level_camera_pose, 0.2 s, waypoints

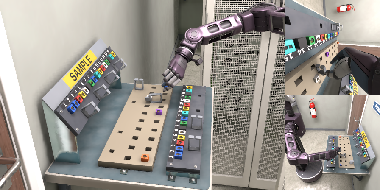R 55 518 1019, -69 72 -4, 4 -1 -100, 13, tips 13 21 105, 13 57 105, 5 37 63, -8 33 55, -18 33 50. Base. Camera 597, -2 47 88, 100 5 0
R514630505431572496504499400013t500500500i500500500m500500500r500500500l500500500 B500500500

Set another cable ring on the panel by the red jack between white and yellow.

R513632505430571495507500400013m500499500
